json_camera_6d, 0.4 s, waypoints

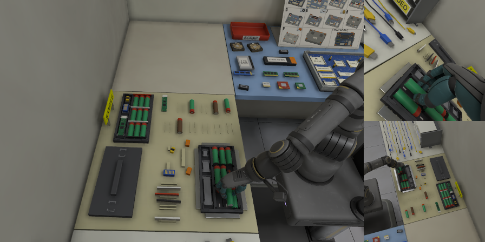R 138 212 760, -4 64 77, -100 -3 -2, 14, tips 13 25 105, 21 51 106, 5 51 105. Base. Camera 1558, 4 -64 -76
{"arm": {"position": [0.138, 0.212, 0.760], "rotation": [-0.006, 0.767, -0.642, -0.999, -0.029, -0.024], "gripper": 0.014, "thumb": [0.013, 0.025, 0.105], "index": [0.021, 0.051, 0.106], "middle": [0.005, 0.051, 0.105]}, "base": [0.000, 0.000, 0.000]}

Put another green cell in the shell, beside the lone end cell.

{"arm": {"position": [0.138, 0.223, 0.772], "rotation": [-0.004, 0.765, -0.645, -0.999, -0.027, -0.026], "gripper": 0.001, "thumb": [0.015, 0.037, 0.102], "index": [0.019, 0.043, 0.104], "middle": [0.005, 0.047, 0.104]}, "base": [0.000, 0.000, 0.001]}
